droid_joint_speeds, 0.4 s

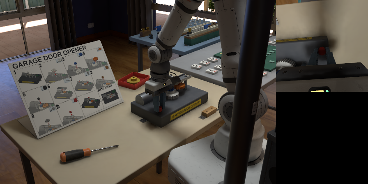R joints -16 10 138 0 31 1, 383 92 75, 1 0 -100, -25 97 0, 21. Torso joints 398. Base. Camera -491 636 645, 80 -41 -44, -47 -88 -3

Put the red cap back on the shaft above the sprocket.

[0.36, -0.18, -0.28, 0.00, 0.46, -0.37, 0.90, 0.000, 0.000, 0.000, 0.000]
